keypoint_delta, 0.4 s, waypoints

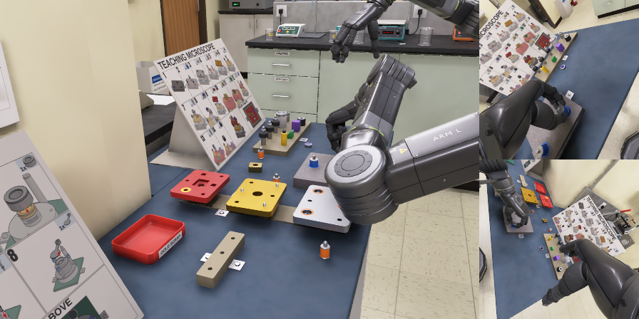R 323 206 1177, 0 100 0, -93 0 -38, 96, tips 15 -12 123, 21 106 124, 4 106 125, -13 107 122, -28 104 102. L 246 384 934, 0 100 0, 61 0 -80, 12, tips 15 -33 125, 24 -60 125, 6 -60 126, -10 -42 59, -21 -40 53. Base. Camera 439, -1 40 92, 100 2 0

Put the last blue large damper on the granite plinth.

R500500500500500500500500500t500500500r500500500l500500500 L500503501493500509508500489t500491498i499503499m500506497r500499499l501500500 B500500500
